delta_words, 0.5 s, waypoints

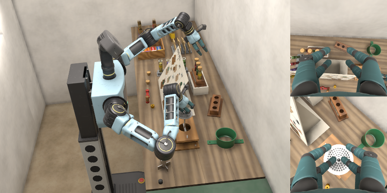R 129 1176 1432, 35 86 37, 76 -2 -65, 34, tips 19 -25 131, 19 25 131, -19 14 129, -19 -13 129. L 245 972 1705, 50 87 6, 11 0 -99, 39, tips 19 27 131, 19 -28 131, -19 -27 131, -19 27 131. Base. Camera 2175, -5 60 80, 100 8 0

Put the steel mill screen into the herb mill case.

R down 6 close 1t500499500i500500500m500492497r500509496 L right 0t500500500i500500500m500500500r500500500 B500500500
